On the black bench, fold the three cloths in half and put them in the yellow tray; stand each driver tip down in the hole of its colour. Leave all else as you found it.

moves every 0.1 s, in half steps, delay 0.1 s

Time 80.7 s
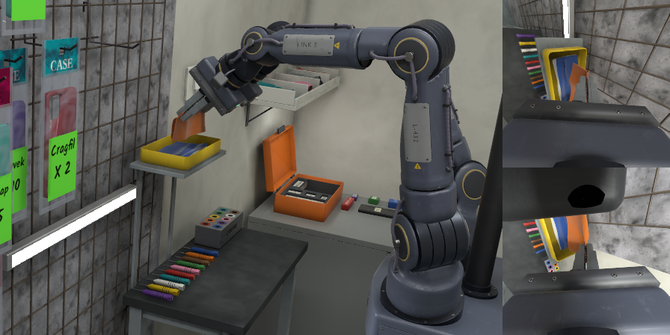C516 R480577625432571518433430524002e594534641 L472577599435571527433430524003e576526541

R474510511 L474510510e478506525
R477512508 L476512509e479506522
R479516508 L478518510e479508522
R480522510 L482522509e479508521
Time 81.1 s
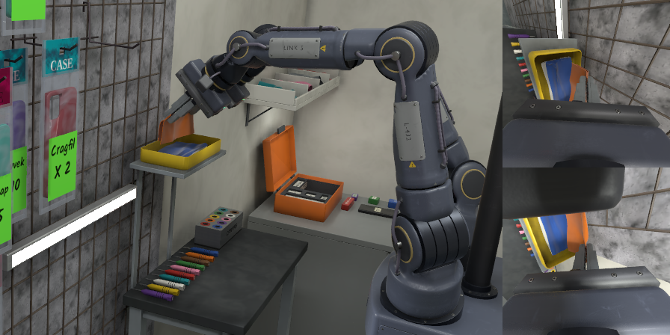C516 R475579627432571518433430524002e589538641 L466579601435571527433430524003e571527546

R484524509 L485522506e482508516
R489522505 L489520505e485506515
R493514504 L493514504e489504512
R497510503 L496510501e491504507
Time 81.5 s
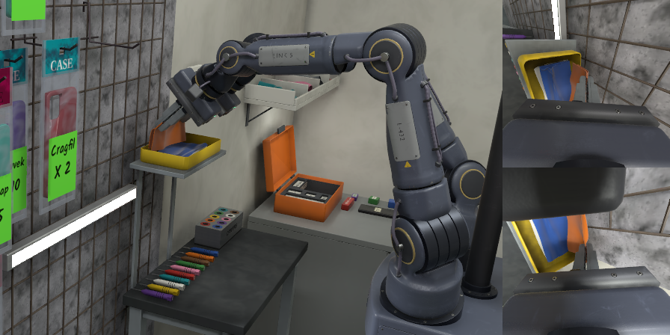C516 R470585628432571518433430524002e585540640 L461585603435571527433430523003e567529550

Le495504504
hold
hold
hold
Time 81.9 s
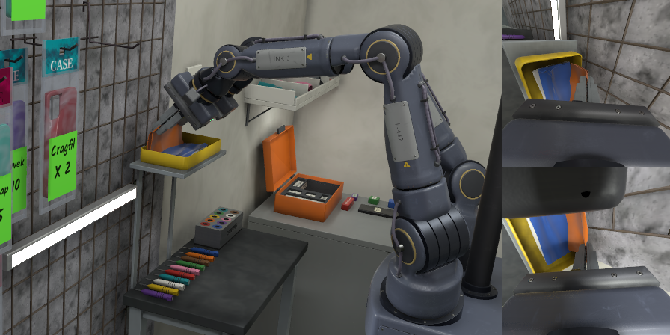C516 R469587629432571518433430524002e584541640 L460587603435571527433429524003e566529550

hold
L504498501
R505500503 L505498503
hold
R502498501 L502500501500502500500
hold
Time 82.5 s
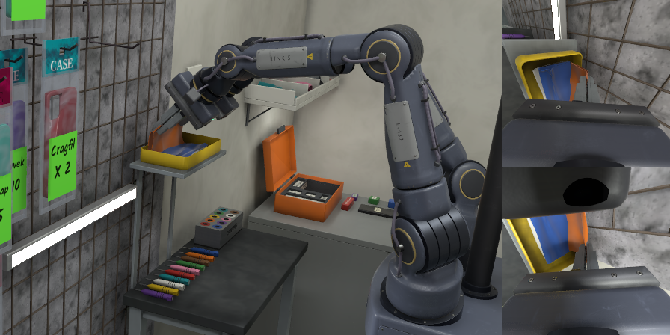C516 R469587629432571518433429524002e585541641 L461586604435571527433429523003e567529551

hold
hold
hold
R506498498 L506498498
R510500497 L509498495
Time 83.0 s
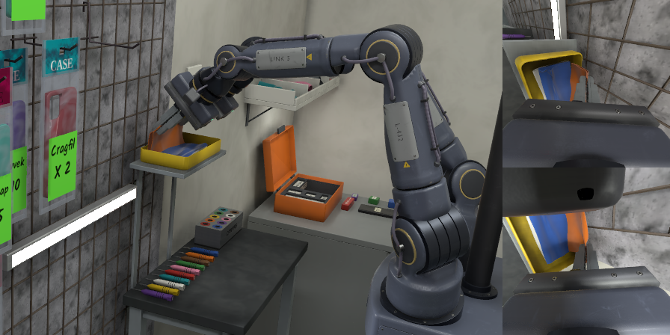C516 R469587629432571518433430524002e584541641 L461587604435571528433430524003e566529550

R513500496 L511498495
R515500496502498499500 L513500494502498501500
R517500495 L517502493
R519502493 L519502493
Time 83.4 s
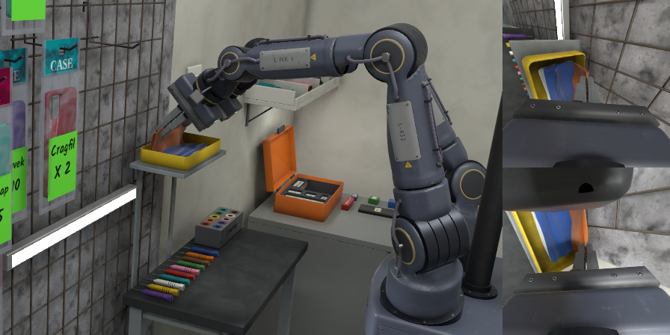C516 R472587628432571518433430523002e586540641 L463587602435570528433429523003e568528549

R519504495 L519504495
R519504495 L519506493
R519506495 L517506493
R517508495 L517506495
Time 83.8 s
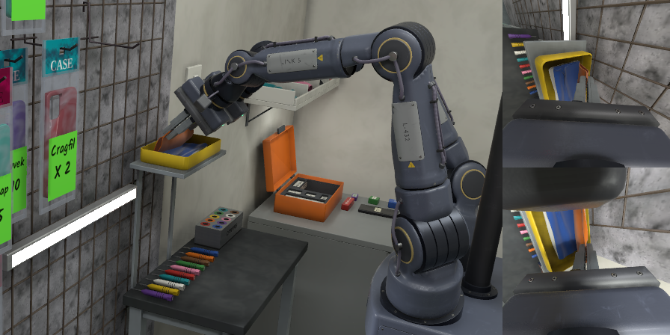C516 R475588627432571518433430523002e589538641 L466588601435570528433429523003e571527547

R515510496 L517510495
R515510496 L517510495
R517510495 L515510496
R517510495 L515510496
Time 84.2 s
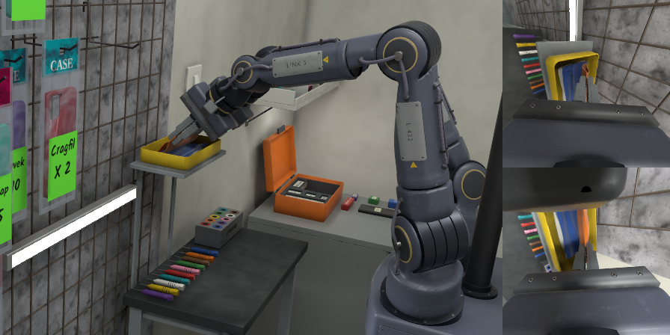C516 R478591626432571518433430523002e591536641 L470591600435570528433429523003e573527545

R513512496 L515512496
R513512496 L513512496
R512512497 L512512497
R510508499 L510510497
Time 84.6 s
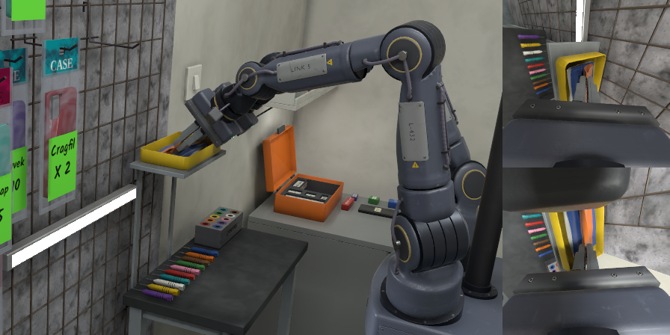C516 R481594625432571518433430523002e593535640 L472594599435570528433429523003e574526544

R508506500 L508506498
R506502498 L506502498
hold
R504500499 L504500499
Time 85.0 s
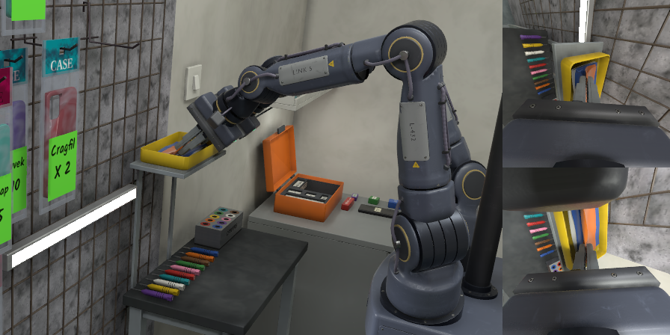C516 R482595624432571518433430523002e594535640 L473595599435570528433429523003e574526544

hold
hold
R504496501
R508494498 L504496499
R510492497
